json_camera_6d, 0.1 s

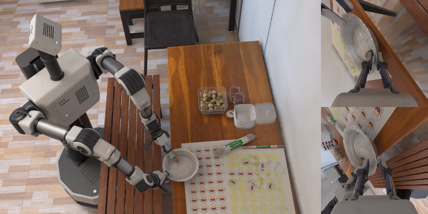R 35 348 1883, 51 3 86, -48 84 26, 28. L 52 251 1970, 49 81 33, -45 -9 89, 10. Camera 1831, -9 -57 -82
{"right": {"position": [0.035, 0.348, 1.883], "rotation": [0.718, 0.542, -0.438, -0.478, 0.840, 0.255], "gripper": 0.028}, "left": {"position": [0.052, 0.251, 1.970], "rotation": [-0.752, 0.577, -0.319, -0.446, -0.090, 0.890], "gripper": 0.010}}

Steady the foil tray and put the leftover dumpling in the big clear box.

{"right": {"position": [0.045, 0.348, 1.900], "rotation": [0.716, 0.541, -0.440, -0.478, 0.841, 0.256], "gripper": 0.028}, "left": {"position": [0.052, 0.251, 1.970], "rotation": [-0.752, 0.577, -0.319, -0.446, -0.090, 0.890], "gripper": 0.009}}
